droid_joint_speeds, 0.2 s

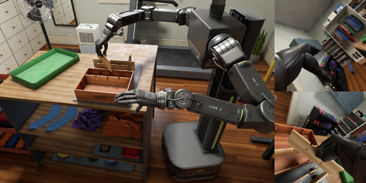R joints 83 42 -78 90 73 -54 24, 628 -123 753, 6 12 -99, 88 46 11, 0, tips 13 34 104, 19 44 105, 5 44 105, -9 35 47, -18 35 43. L joints -33 70 34 125 26 -18 49, 514 382 817, 76 -11 -64, -64 9 -76, 81, tips 13 10 103, 18 -89 104, 3 -90 105, -11 -90 102, -24 -88 86. Torso joints 728. Base. Camera 523 908 1320, -7 -76 -64, -99 11 -2

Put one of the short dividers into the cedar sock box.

[0.04, -0.35, -0.07, -0.11, -0.67, -0.26, 1.05, 1.00, 0.000, 0.000, 0.000, 0.000, 0.000, 0.000, 0.000, 0.000, 0.000, 0.000, 0.000, 0.000, 0.000, 0.000, 0.000, 0.00, 0.00, 0.00, 0.00, 0.00, 0.00, 0.00, 0.00, 0.000, 0.000, 0.000, 0.000, 0.000, 0.000, 0.000, 0.000, 0.000, 0.000, 0.000, 0.000, 0.000, 0.000, 0.000, 0.000, 0.000, 0.000, 0.00]
